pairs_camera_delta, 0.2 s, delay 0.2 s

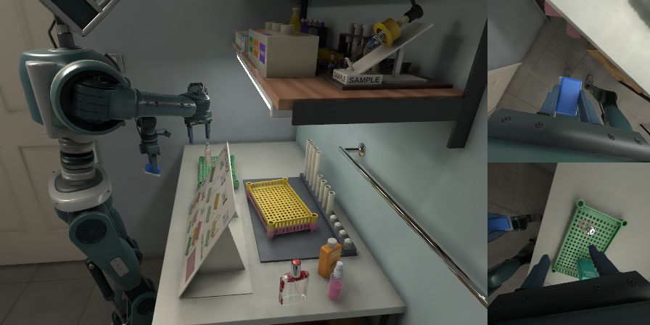R -192 -105 1346, 0 90 44, 76 -29 59, 74. L -391 21 1343, 0 90 44, 51 38 -77, 35. Base. Camera 670, 0 -90 -44

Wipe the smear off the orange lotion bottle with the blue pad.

R: position x=+1 y=+0 z=+0 rotation rx=+0.0 ry=+0.0 rz=+0.1 | L: position x=+1 y=+0 z=+0 rotation rx=+0.0 ry=+0.0 rz=+0.1 grip=-35 | base forward=-4 left=-21 turn_left=+5.4
